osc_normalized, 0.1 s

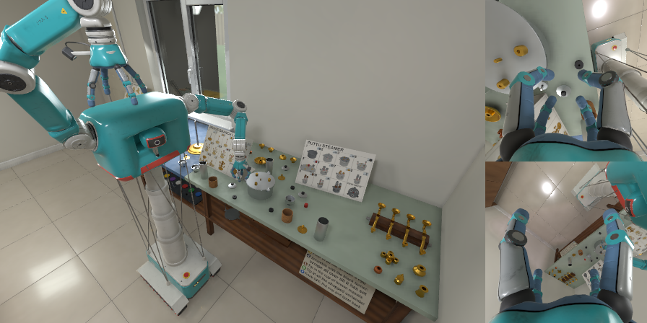R 365 -209 786, 0 0 -100, 0 100 0, 126, tips 0 -73 123, 72 0 123, 0 72 123, -72 0 123. L 340 347 160, 3 0 -100, 45 -89 2, 51, tips 0 32 123, 32 0 123, 0 -32 123, -33 0 123. Base. Camera 1002 -485 970, -51 66 -55, 79 61 0

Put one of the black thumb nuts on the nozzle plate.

[0.000, 0.000, 0.000, 0.000, 0.000, 0.000, -1.00, 0.000, 0.000, 0.000, 0.000, 0.000, 0.000, 0.000, 0.000, 0.000, 0.000, 0.000, 0.000, -0.037, -0.052, -0.103, 0.006, 0.006, 0.010, 0.18, 0.000, 0.000, 0.000, 0.000, 0.000, 0.000, 0.000, 0.000, 0.000, 0.000, 0.000, 0.000, 0.000, 0.000, 0.000]
